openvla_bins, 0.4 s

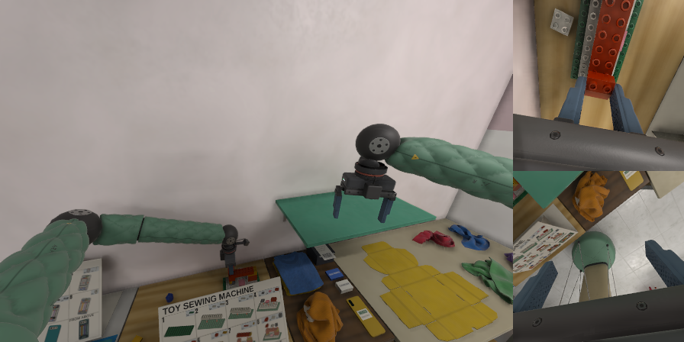R 290 126 486, 0 94 35, 99 6 -16, 110. L -126 483 846, 1 94 35, 20 35 -92, 30. Base. Camera 872, 0 -93 -36

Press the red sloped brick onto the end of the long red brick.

128 128 128 128 128 128 255 130 131 129 128 126 127 40 128 128 128
